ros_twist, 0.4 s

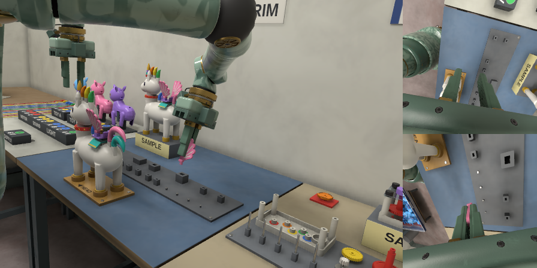R 486 -193 123, -35 2 -94, 93 -6 -35, 3. L 422 188 241, 0 0 -100, 100 -7 0, 30. Base. Camera -50 -652 355, 77 59 -25, 62 -78 8

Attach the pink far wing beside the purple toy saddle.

right_twist: {linear: {x: -0.104, y: 0.167, z: 0.090}, angular: {x: 0.00, y: 0.00, z: 0.00}}
right_gripper: {position: 0.000}
left_twist: {linear: {x: 0.000, y: 0.000, z: 0.000}, angular: {x: 0.00, y: 0.00, z: 0.00}}
left_gripper: {position: 0.030}
cmd_vel: {linear: {x: 0.000, y: 0.000}, angular: {z: 0.000}}
